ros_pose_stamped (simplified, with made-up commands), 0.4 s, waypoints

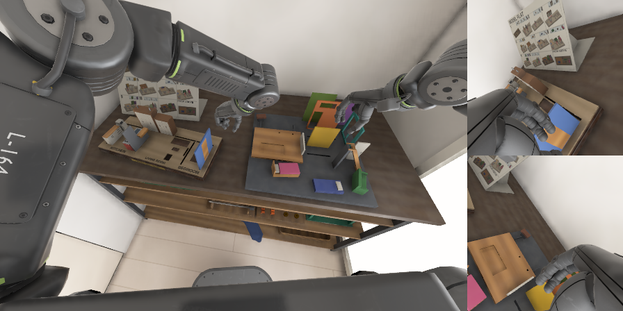R 442 -312 292, 0 0 -100, 98 17 0, 29, tips 13 19 105, 20 60 105, 6 60 105, -8 34 56, -18 33 50. L 534 -18 214, 0 0 -100, -63 -78 0, 18, tips 13 -24 105, 20 -55 105, 5 -54 105, -8 -34 56, -18 -33 50. Base. Camera 128 -7 590, 61 -3 -79, -6 -100 0
right_pose: {position: {x: 0.4425, y: -0.3117, z: 0.2924}, orientation: {x: -0.643, y: -0.766, z: 0.002, w: 0.001}}
right_gripper: {position: 0.0291}
right_thumb: {thumb_x: 0.0130, thumb_y: 0.0185, thumb_z: 0.1047}
right_index: {index_x: 0.0202, index_y: 0.0604, index_z: 0.1055}
right_middle: {middle_x: 0.0056, middle_y: 0.0600, middle_z: 0.1053}
right_ring: {ring_x: -0.0080, ring_y: 0.0336, ring_z: 0.0556}
right_little: {little_x: -0.0176, little_y: 0.0328, little_z: 0.0497}
left_pose: {position: {x: 0.5342, y: -0.0181, z: 0.2136}, orientation: {x: -0.942, y: 0.335, z: 0.001, w: 0.002}}
left_gripper: {position: 0.0179}
left_thumb: {thumb_x: 0.0127, thumb_y: -0.0241, thumb_z: 0.1046}
left_index: {index_x: 0.0196, index_y: -0.0548, index_z: 0.1048}
left_middle: {middle_x: 0.0054, middle_y: -0.0542, middle_z: 0.1053}
left_ring: {ring_x: -0.0083, ring_y: -0.0338, ring_z: 0.0556}
left_little: {little_x: -0.0182, little_y: -0.0327, little_z: 0.0504}
base: {forward: 0.0000, left: 0.0000, turn_left: 0.000}

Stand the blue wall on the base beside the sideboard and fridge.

right_pose: {position: {x: 0.4426, y: -0.3110, z: 0.2927}, orientation: {x: -0.643, y: -0.766, z: 0.002, w: 0.000}}
right_thumb: {thumb_x: 0.0132, thumb_y: 0.0190, thumb_z: 0.1047}
right_index: {index_x: 0.0202, index_y: 0.0597, index_z: 0.1055}
right_middle: {middle_x: 0.0055, middle_y: 0.0596, middle_z: 0.1053}
right_ring: {ring_x: -0.0080, ring_y: 0.0336, ring_z: 0.0558}
right_little: {little_x: -0.0174, little_y: 0.0328, little_z: 0.0497}
left_pose: {position: {x: 0.5343, y: -0.0177, z: 0.2137}, orientation: {x: -0.942, y: 0.335, z: 0.000, w: 0.002}}
left_gripper: {position: 0.0178}
left_thumb: {thumb_x: 0.0129, thumb_y: -0.0244, thumb_z: 0.1044}
left_index: {index_x: 0.0196, index_y: -0.0550, index_z: 0.1049}
left_middle: {middle_x: 0.0054, middle_y: -0.0544, middle_z: 0.1054}
left_little: {little_x: -0.0180, little_y: -0.0327, little_z: 0.0505}
base: {forward: 0.0257, left: -0.0445, turn_left: 0.210}
